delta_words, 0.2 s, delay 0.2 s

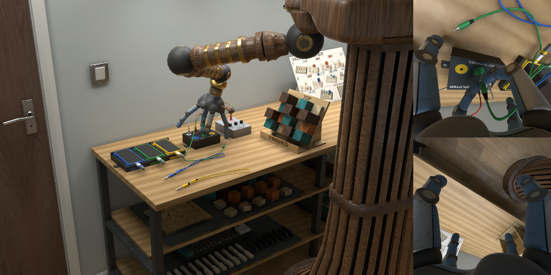R 885 655 2240, 0 100 0, -93 0 -38, 195, tips 0 -110 179, 109 0 179, 0 109 179, -109 0 179. L -23 870 2115, -30 95 -8, 15 -3 -99, 5, tips 0 12 160, 116 0 177, -1 -13 162, -116 0 177. Base. Camera 938, 0 39 92, 100 1 0

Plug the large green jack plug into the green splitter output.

R right 0 tipaway 0t500500500i500500500m500500500r500500500 L left 2 down 2 away 2 tipnear 3 tipright 1 close 5t500486491i500500500m503527476r500500500 B500500500
